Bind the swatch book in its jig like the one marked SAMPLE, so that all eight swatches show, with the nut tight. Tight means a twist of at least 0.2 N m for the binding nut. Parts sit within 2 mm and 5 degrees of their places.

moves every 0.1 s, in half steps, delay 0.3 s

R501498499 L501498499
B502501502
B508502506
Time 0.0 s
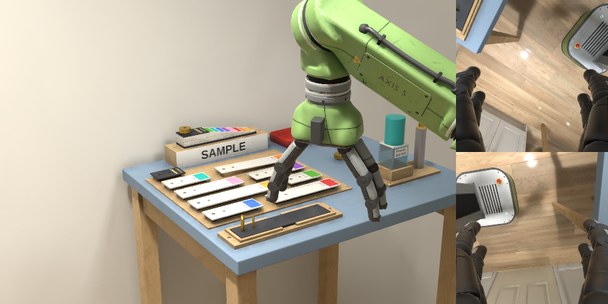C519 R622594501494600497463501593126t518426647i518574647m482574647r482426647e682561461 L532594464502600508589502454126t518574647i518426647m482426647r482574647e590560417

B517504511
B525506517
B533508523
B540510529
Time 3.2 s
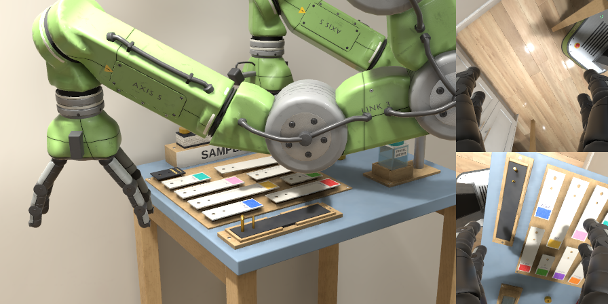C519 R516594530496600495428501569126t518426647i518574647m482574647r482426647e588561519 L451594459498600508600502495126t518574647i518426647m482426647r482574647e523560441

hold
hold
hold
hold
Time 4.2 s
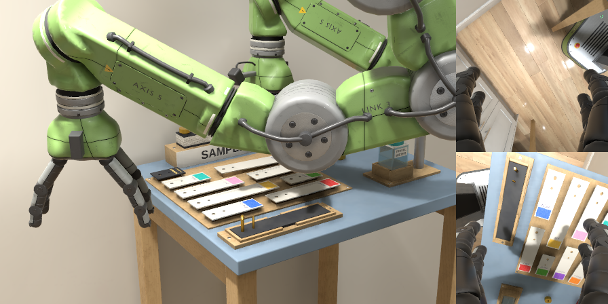C519 R516594530496600495428501569126t518426647i518574647m482574647r482426647e588561518 L451594459498600508600502495126t518574647i518426647m482426647r482574647e522560441

R488514511503436503500t500507500i500489500m500489500r500511500 L496498505
R489516509503436503500t500505500i500489500m500489500r500511500e486506504 L496498505
R489516509504436501500t500505500i500489500m500489500r500511500e483508504 L496498505
R489514509503436500500t500506500i500489500m500489500r500511500e485504503 L496500505
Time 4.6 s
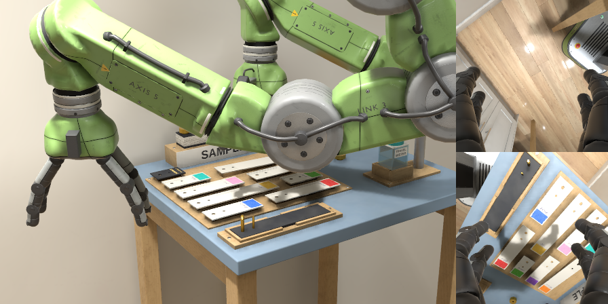C519 R514597532499600495406500534108t518438647i518562647m482562647r482438647e586560519 L450594460499600508600502495126t518574647i518426647m482426647r482574647e521559441

R489514509502436501500t500507500i500489500m500489500r500511500 L496498505
R488514511502436501500t500508500i500489500m500489500r500511500 L496498505
R490514512502436501500t500509500i500489500m500489500r500511500 L496498505
R491514511502436501500t500509500i500488500m500488500r500512500 L497500503
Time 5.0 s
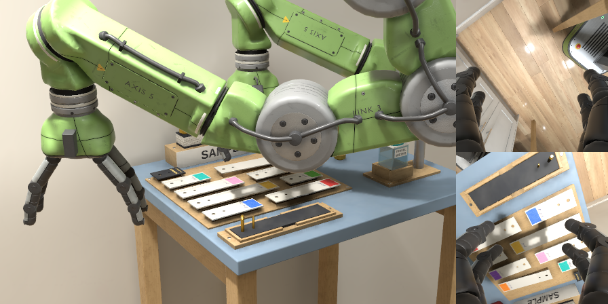C519 R511600534500600497401500487088t518445647i518549647m482549647r482451647e583561520 L448594461499600508600502495126t518574647i518426647m482426647r482574647e520560442

R489514509502438501500t500509500i500495500m500495500r500505500 L500498503
R489514509502438501500t500509500i500494500m500494500r500506500
R489514509502436501500t500511500
R489516509502436501500t500506498i500488497m500488497r500512497
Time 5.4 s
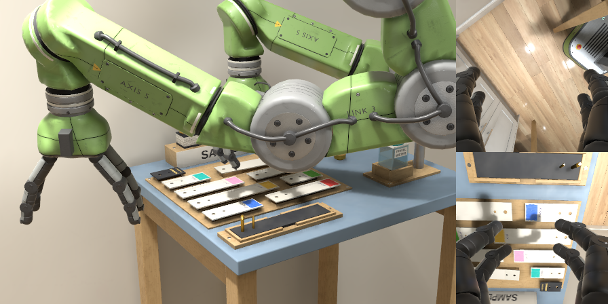C519 R508604536501600498418500443064t518456647i518536647m482536647r482464647e581560521 L447594462499600508600502495126t518574647i518426647m482426647r482574647e518560442

R491516511499438502500t500502499i500499499m500499499r500501499
R491514511499438502500t500503499i500497499m500497499r500503499
R488514511500438503500t500502501i500505501m500505501r500495501
R488514511500436503500i500503501m500503501r500497501
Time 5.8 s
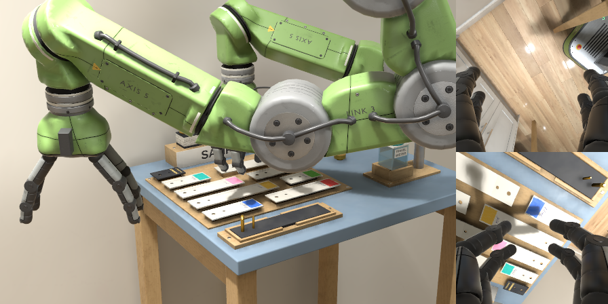C519 R505607539501600499452500412045t518468647i518529647m482529647r482471647e578559521 L447594462498600508600502495126t518574647i518426647m482426647r482574647e518560442

R489514509502436501500
R489514509502438501500
R489514509500438503500
R492514509500442503500
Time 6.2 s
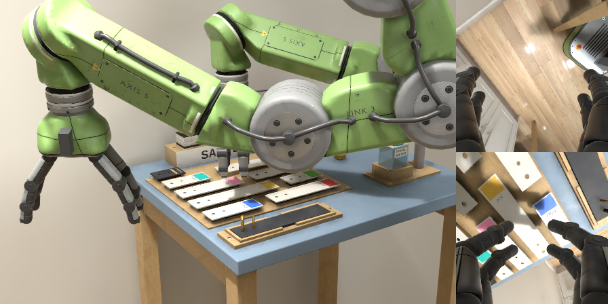C519 R503610541501600499496499400043t518470647i518529646m482529646r482471646e576559522 L447594462498600508600502495126t518574647i518426647m482426647r482574647e518560442

R495508506500462503500
Re493512502
R502498501500498500500
R503498500
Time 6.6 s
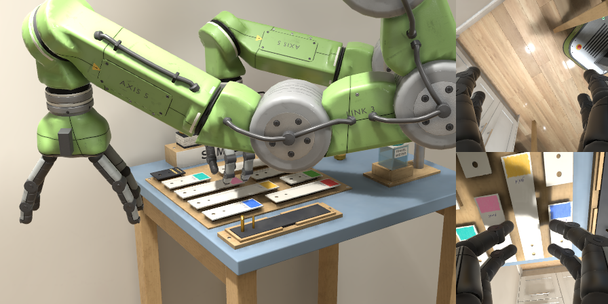C519 R500613543501600500536500407044t518470647i518530647m482530647r482470647e574558523 L447594462498600508600502495126t518574647i518426647m482426647r482574647e518560442

hold
hold
hold
R504498501
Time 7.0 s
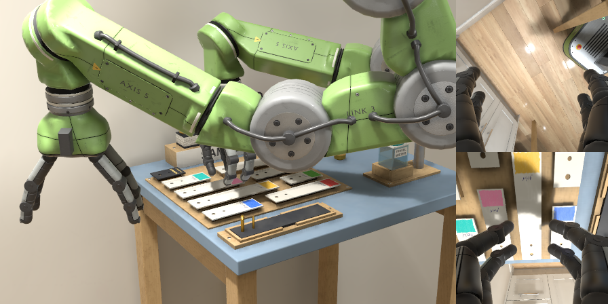C519 R500614543500600500547500411044t518470647i518530647m482530647r482470647e574559523 L447594462498600508600502495126t518574647i518426647m482426647r482574647e518560442

R506498500 L506498500
hold
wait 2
R500518503
R500536506500498500500
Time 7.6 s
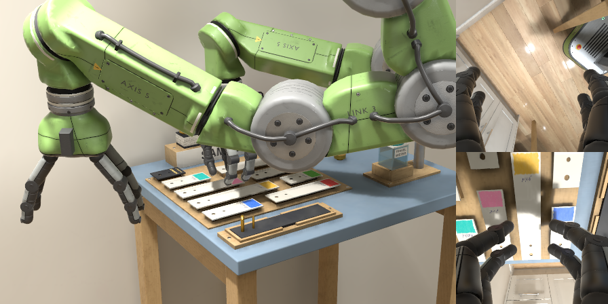C519 R500614543500600500546500411044t518470647i518530647m482530647r482470647e574559523 L447594462498600508600502495126t518574647i518426647m482426647r482574647e519560442

R499544507
R499540507
R502532504
R503522500
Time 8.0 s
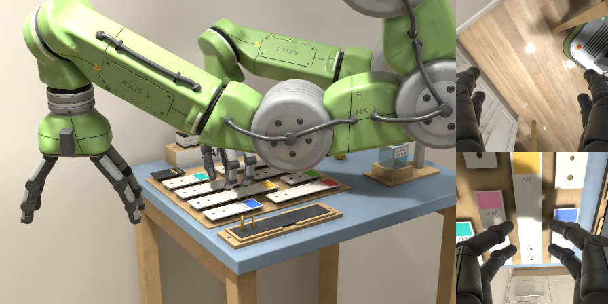C519 R500618544501600500547499412044t518470647i518530647m482530647r482470647e574561523 L447594462498600508600502495126t518574647i518426647m482426647r482574647e519560442

R503512500
hold
hold
hold
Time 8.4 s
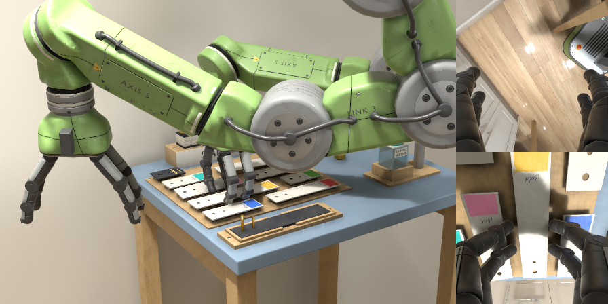C519 R499625545501600500547499412044t518470647i518530647m482530647r482470647e573564524 L447594462498600508600502495126t518574647i518426647m482426647r482574647e519560442

Rt500502500i500499500m500499500r500501500
Ri500497499m500497499r500503499
Rt500502500i500498500m500498500r500502500
Rt500502500i500497500m500497500r500503500
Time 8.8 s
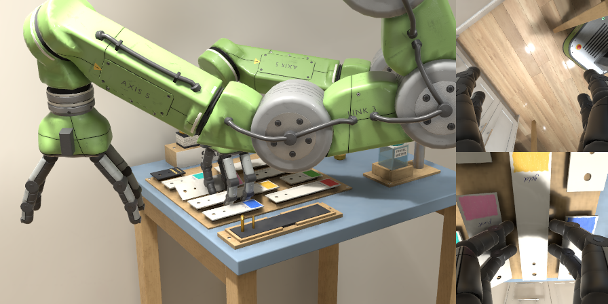C519 R500626545501600500547500412044t518470647i518530647m482530647r482470647e574564524 L447594462498600508600502495126t518574647i518426647m482426647r482574647e519560442

Ri500498500m500498500r500502500
Rt500502500i500497500m500497500
Rr500502500
hold
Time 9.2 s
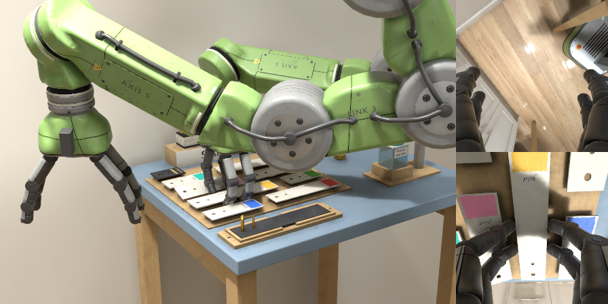C519 R500626545500600500547500412039t518472647i518527646m482527646r482473646e574564524 L447594462498600508600502495126t518574647i518426647m482426647r482574647e519560442

R501486498t500502499
R501462498
R514448483
R533452457r500503499
R549470432
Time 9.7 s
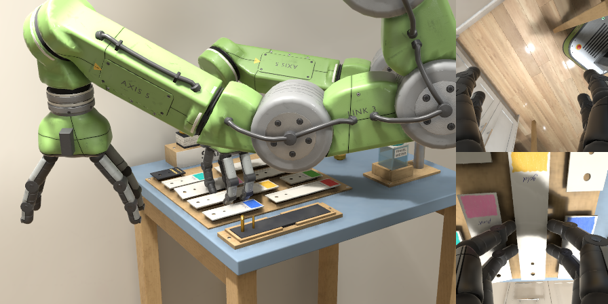C519 R499625545500600500547500412038t518473647i518527647m482527647r482473647e574564524 L447594462498600508600502495126t518574647i518426647m482426647r482574647e519560442

R561492415t500501500
R559506417
R548508433498498499500
R532506459i500498499m500498499r500502500
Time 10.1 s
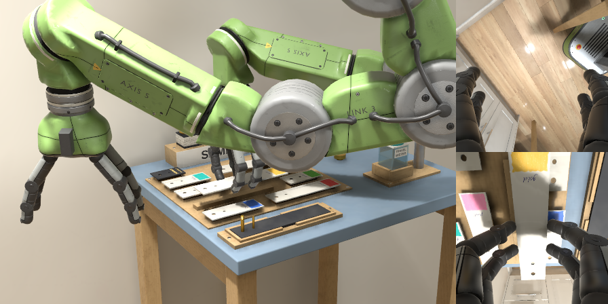C519 R505616537500600500547500412038t518473646i518527647m482527647r482473646e580561520 L447594462499600508600502495126t518574647i518426647m482426647r482574647e519560442

R515504482
hold
hold
hold
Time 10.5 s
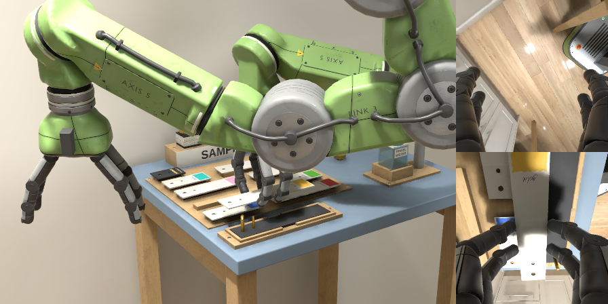C519 R514617523500600500548500412038t518473647i518527647m482527647r482473646e591563516 L448594462498600508600502495126t518574647i518426647m482426647r482574647e519560442

R511498483
R519498469e514516496 Le500498500
R522498461
R521500466 L503498500
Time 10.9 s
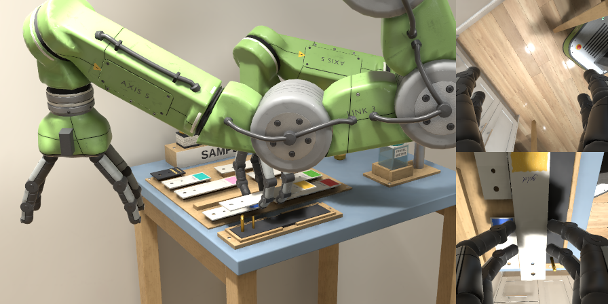C519 R515617522500600500548500412038t518473647i518527646m482527646r482473647e591563516 L447594462498600508600502495126t518574647i518426647m482426647r482574647e519560442

R514500478
hold
hold
R502498501
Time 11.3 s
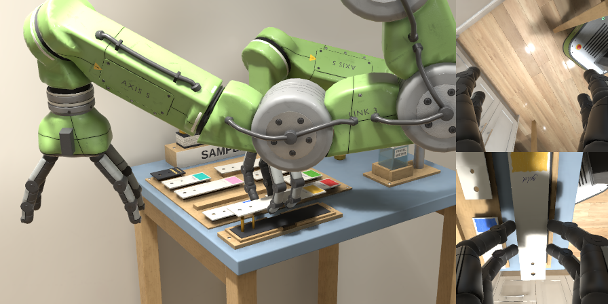C519 R518617515500600500548500412038t518473647i518527646m482527646r482473647e595566516 L447594462498600508600502495126t518574647i518426647m482426647r482574647e519559442

R503498500500502500500
R503500500
R503504500
R502506501
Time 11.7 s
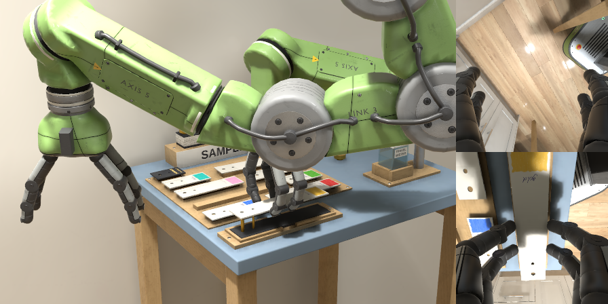C519 R519617514500600500548500412038t518473647i518527646m482527646r482473647e595566515 L447594462498600508600502495126t518574647i518426647m482426647r482574647e519559442

R502510501
R501516498
R501520498
R503522500
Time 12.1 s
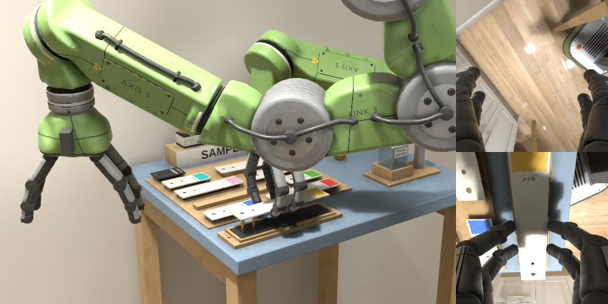C519 R519618514500600500547500412038t518473647i518527646m482527646r482473647e595566515 L447594462498600508600502495126t518574647i518426647m482426647r482574647e519559442

R503518500
R503512500
hold
hold
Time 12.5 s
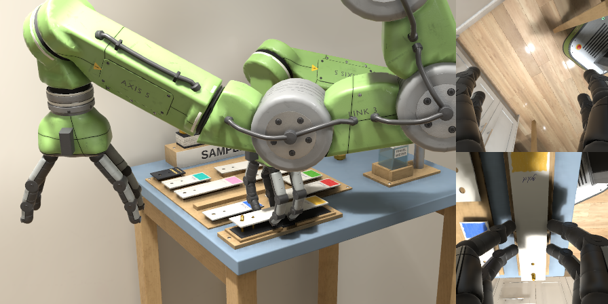C519 R519621514501600500547499412038t518473647i518527646m482527646r482473647e595568515 L447594462498600508600502495126t518574647i518426647m482426647r482574647e519559442

hold
Rt500501500i500499500m500499500r500501500
Rt500499500i500499500m500500501r500501500
Ri500501500m500501500r500499500
Rt500498500i500502500m500502500r500498500
Rt500498500
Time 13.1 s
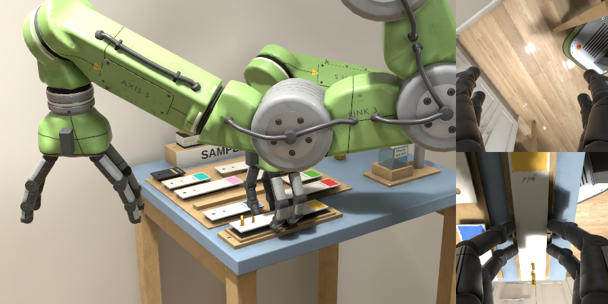C519 R519623514500600500547500412038t518473647i518527646m482527646r482473647e595569515 L447594462498600508600502495126t518574647i518426647m482426647r482574647e519559442

Rr500498500
R503486500i500501500
R502462501i500501500m500501500
R500450521i500501500
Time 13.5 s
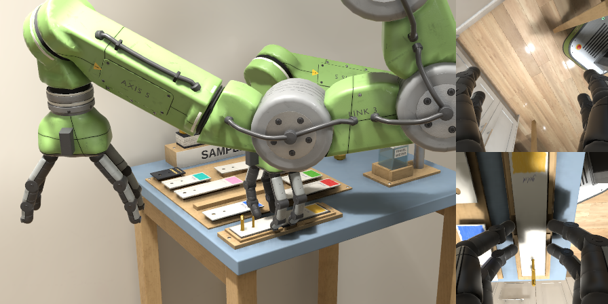C519 R519623514500600500547500412041t518471647i518528646m482528647r482472647e595569515 L447594462498600508600502495126t518574647i518426647m482426647r482574647e519559442

R498456556500502500500
R495472584
R491486604500504500500
R493498614
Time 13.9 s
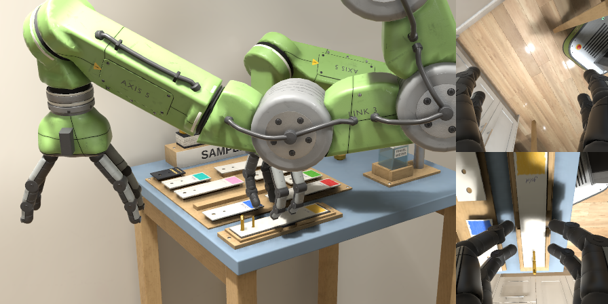C519 R519617516500600500547500412044t518470647i518529646m482530647r482470647e595566516 L447594462498600508600502495126t518574647i518426647m482426647r482574647e519559442

R493500617503504500500
R492500616503504500500
R492498616
R492498616502504501500
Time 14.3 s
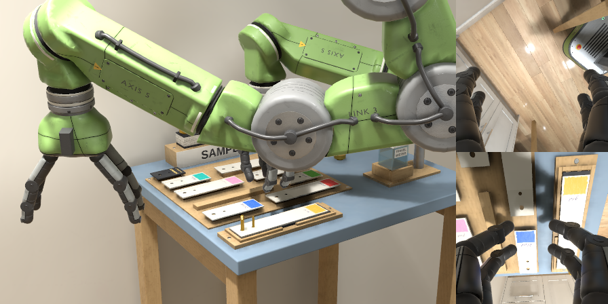C519 R517614536500600499545499411044t518470647i518530646m482530647r482470647e591564518 L447594462498600508600502495126t518574647i518426647m482426647r482574647e519559442

R492498616
R493502614504504501500
R493504611504504501500
R494516589
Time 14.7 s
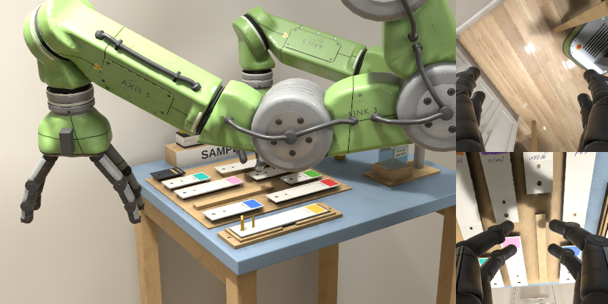C519 R515614558501600499543498410044t518470647i518530646m482530647r482470647e583562526 L447594462498600508600502495126t518574647i518426647m482426647r482574647e519559442

R496534551
R499538520502500501500
R502520504
hold
